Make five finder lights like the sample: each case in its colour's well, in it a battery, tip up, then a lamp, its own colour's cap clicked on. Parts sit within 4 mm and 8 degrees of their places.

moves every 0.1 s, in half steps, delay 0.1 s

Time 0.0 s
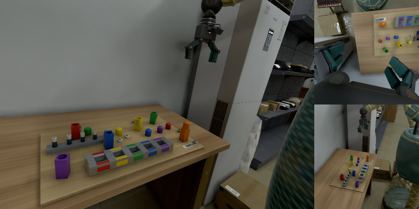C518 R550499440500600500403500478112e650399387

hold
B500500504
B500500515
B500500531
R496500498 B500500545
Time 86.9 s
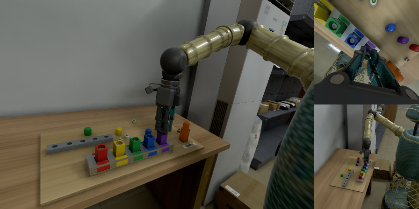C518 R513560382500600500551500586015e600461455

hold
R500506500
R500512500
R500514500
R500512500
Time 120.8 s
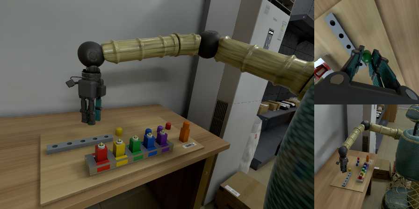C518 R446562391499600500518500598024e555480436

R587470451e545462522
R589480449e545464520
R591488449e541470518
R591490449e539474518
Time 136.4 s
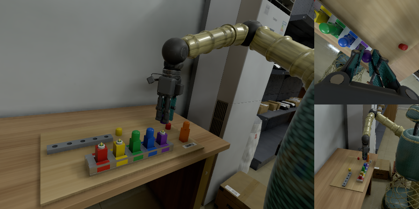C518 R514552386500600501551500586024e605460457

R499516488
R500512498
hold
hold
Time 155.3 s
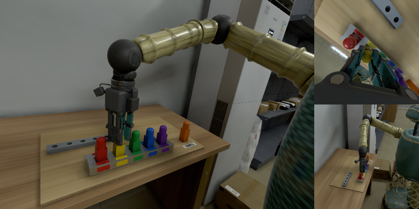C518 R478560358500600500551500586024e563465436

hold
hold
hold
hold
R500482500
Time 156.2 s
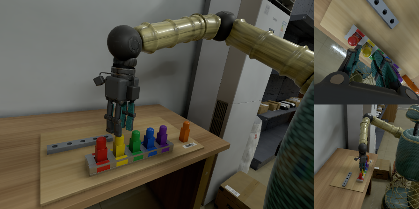C518 R478549358500600500551500586038e565462436

R500418498e518464493
R500442500e514474495
R500464502e508484496
R500484500e502494498
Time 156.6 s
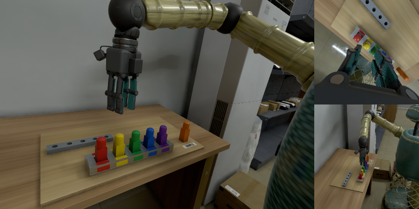C518 R478534358500600500551500586038e569454435

Re500498500
hold
hold
hold
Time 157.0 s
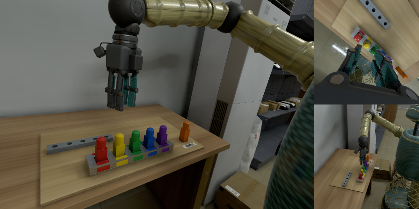C518 R478533358500600500551500586038e569453434

hold
hold
hold
hold
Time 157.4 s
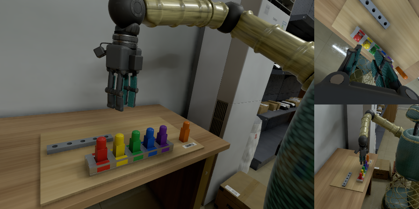C518 R478533358501600500551500586038e569453434

hold
hold
hold
hold
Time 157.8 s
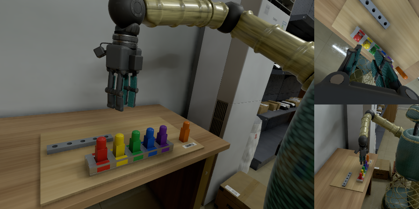C518 R478533358501600500551500586038e569453434

done
